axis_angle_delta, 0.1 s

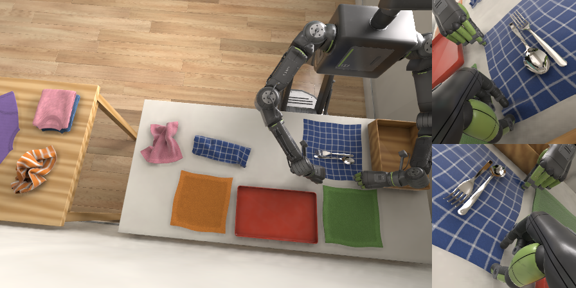R 536 -116 15, 0 1 -100, 0 100 1, 14, tips 15 26 124, 15 68 125, 6 43 74, -10 41 66, -22 39 60. L 538 116 13, 0 0 -100, 0 100 0, 4, tips 15 -34 122, 16 -62 124, 6 -43 71, -10 -40 63, -21 -39 57. Base. Camera 773 -537 1125, -29 -3 -96, -10 99 0

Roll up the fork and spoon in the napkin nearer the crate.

right position: 0.0 0.0 -0.5; rotation: 0.61 0.79 0.05 0.2; gripper: 1.4; thumb: 0.0 0.0 0.0; index: 0.0 0.0 0.0; middle: 0.0 0.0 0.0; ring: 0.0 0.0 0.0; little: 0.0 0.0 0.0
left position: 0.0 0.2 -0.4; rotation: 0.76 0.33 0.56 0.5; gripper: 0.0; thumb: 0.1 -0.1 -0.1; index: 0.1 0.3 -0.1; middle: 0.0 0.0 -0.3; ring: 0.0 0.0 -0.2; little: 0.0 -0.1 -0.1
base: 0.0 0.0 0.0
